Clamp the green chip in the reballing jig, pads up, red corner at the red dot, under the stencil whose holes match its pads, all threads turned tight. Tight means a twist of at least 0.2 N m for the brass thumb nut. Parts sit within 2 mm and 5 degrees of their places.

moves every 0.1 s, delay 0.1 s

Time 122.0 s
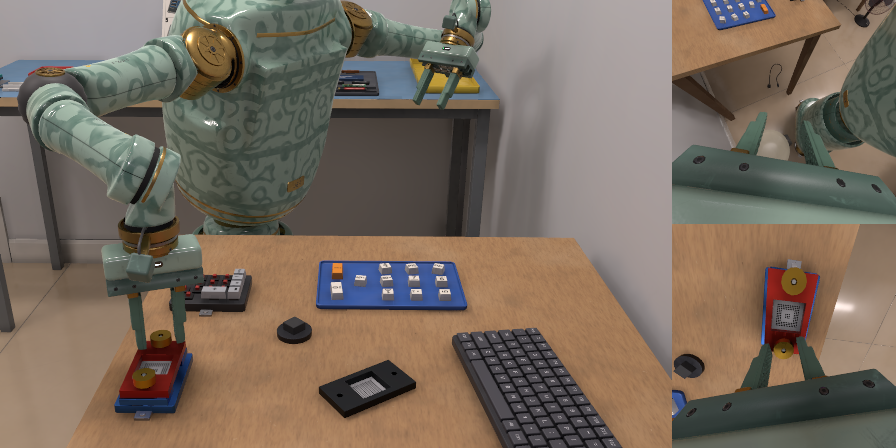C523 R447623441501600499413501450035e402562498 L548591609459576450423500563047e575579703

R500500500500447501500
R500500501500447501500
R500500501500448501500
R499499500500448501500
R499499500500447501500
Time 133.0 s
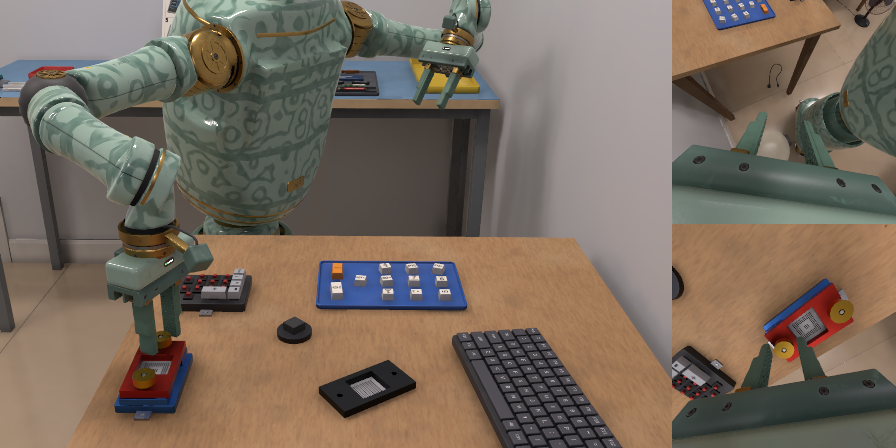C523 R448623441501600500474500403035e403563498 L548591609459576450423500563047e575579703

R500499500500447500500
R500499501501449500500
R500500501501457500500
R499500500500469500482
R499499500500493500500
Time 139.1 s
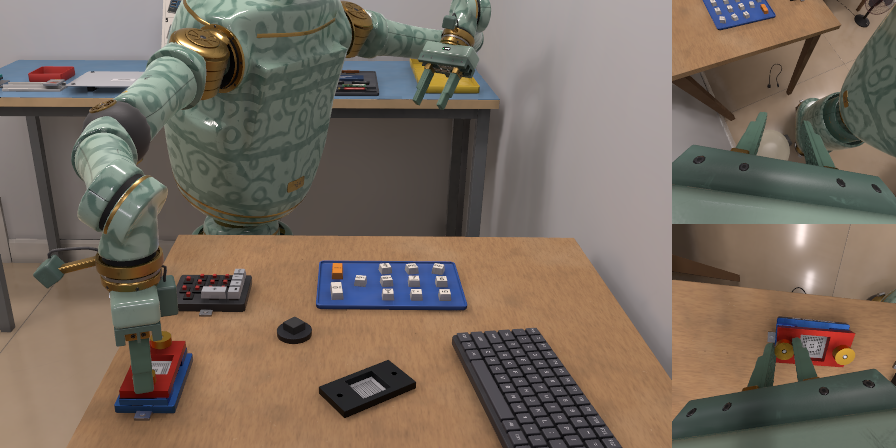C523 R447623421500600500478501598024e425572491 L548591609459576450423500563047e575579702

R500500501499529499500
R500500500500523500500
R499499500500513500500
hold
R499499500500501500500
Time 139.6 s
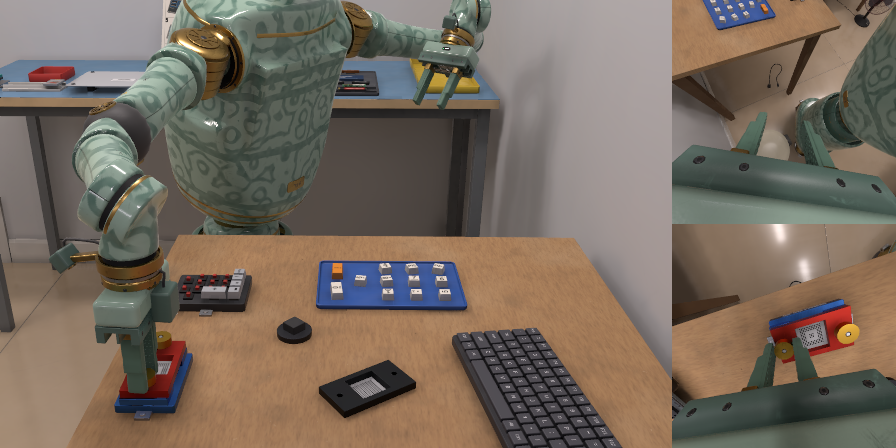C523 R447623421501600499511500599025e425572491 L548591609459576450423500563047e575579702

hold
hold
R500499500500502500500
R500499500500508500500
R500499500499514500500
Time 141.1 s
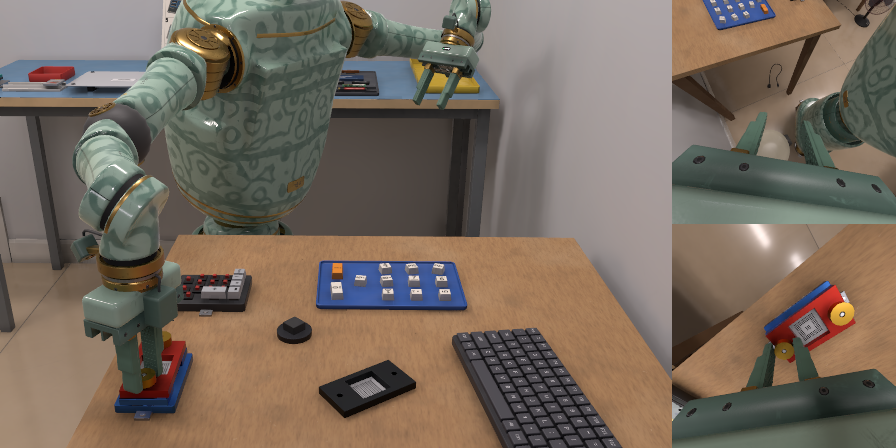C523 R447623421500600499543500590043e426573491 L548591609459576450423500563047e575579702

R499499500
R499497500
R499489500
R500480501
R500476502497498500500
R500476503494494500500
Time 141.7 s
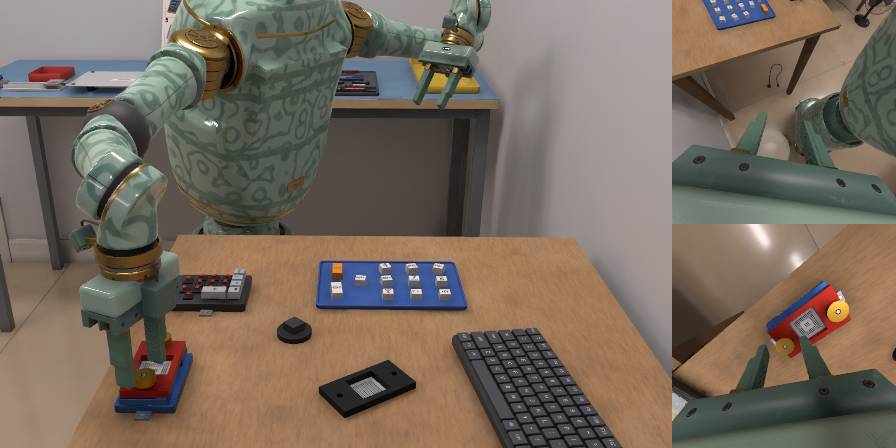C523 R447618421500600499543501590043e423570491 L548591609459576450423500563047e575579702

R499478502489490500500
R500479502485486500500
R500480503483484502500
R500479504482484503500
R501480505482484504500
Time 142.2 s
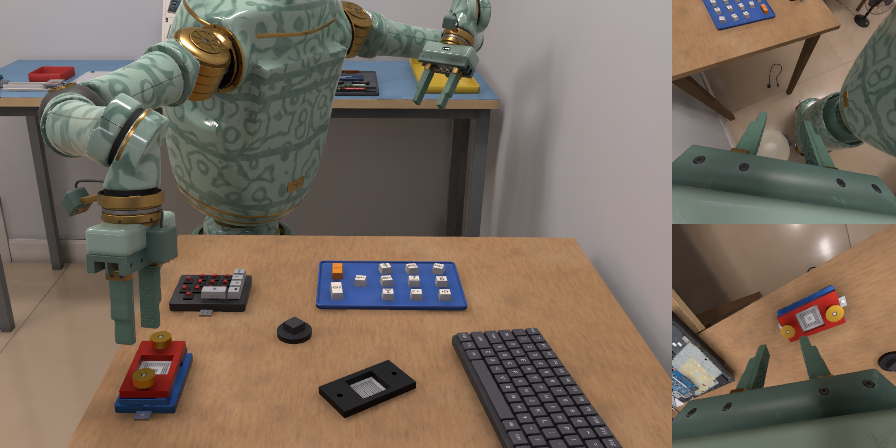C523 R447606423501596473522526594043e404563497 L548591609459576450423500563047e575579702

R501480507482485504500
R500482509482485505500
R500482509483486506500e477480519
R500484510486488506500
R500487510489492505500
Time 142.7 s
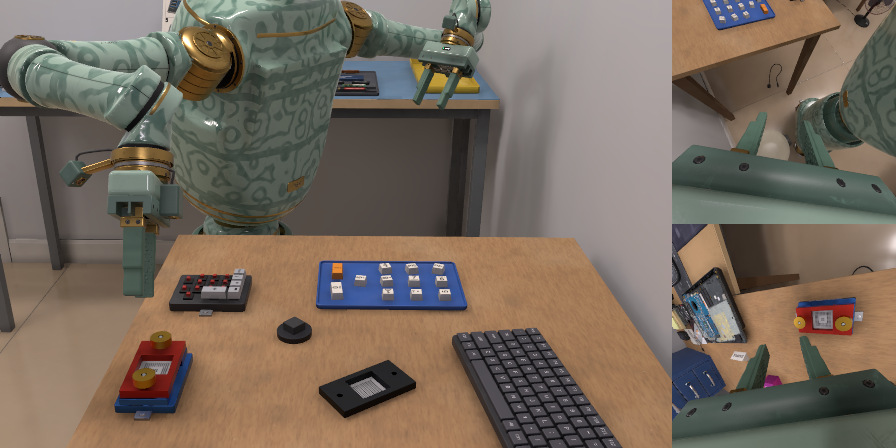C523 R447596427503582443493557582043e391550507 L548591609459576450423500563047e574579703

R500493507494496503500
hold
hold
hold
hold
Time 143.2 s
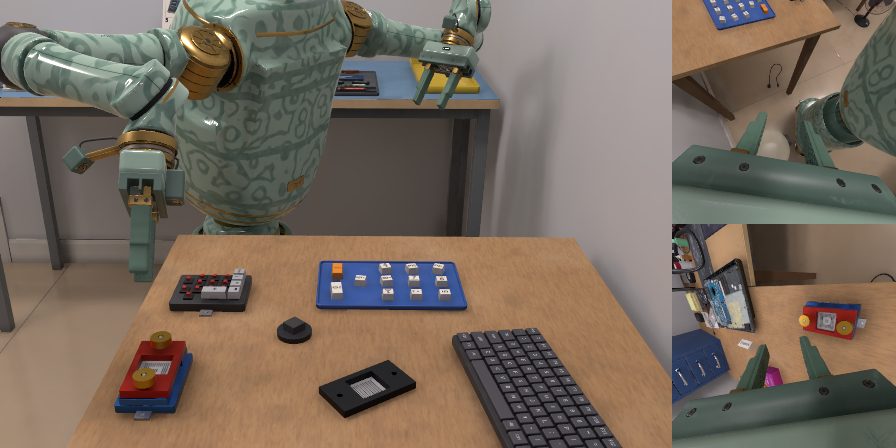C523 R447594429503578437486563577043e389548509 L548591609459576450423500563047e574579703

hold
hold
hold
hold
hold
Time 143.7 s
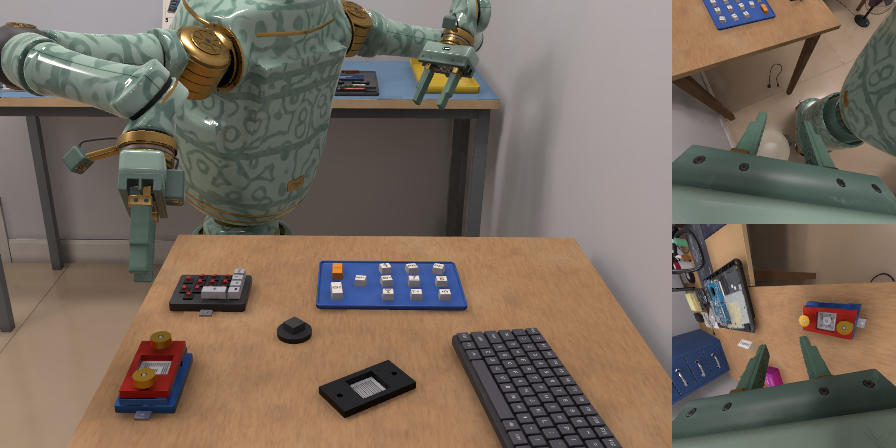C523 R447594429503578437487562577043e389548509 L548591609459576450423500563047e574579703

hold
hold
hold
hold
hold
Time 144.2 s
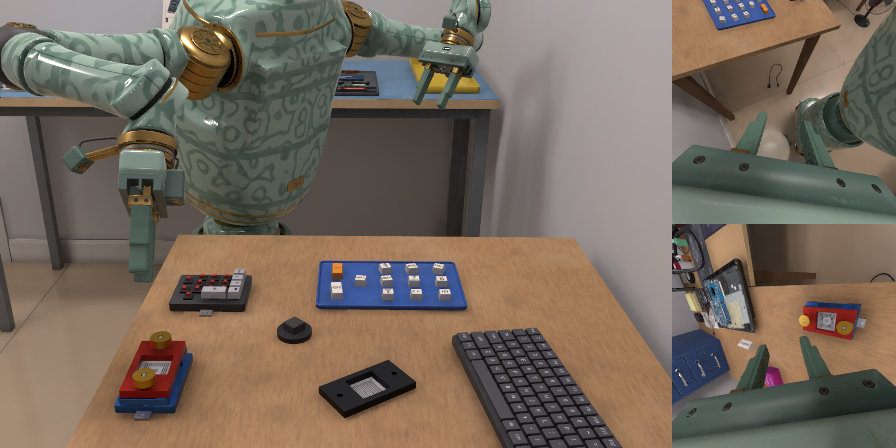C523 R447594429503578437487562577043e389548509 L548591609459576450423500563047e574579703

done
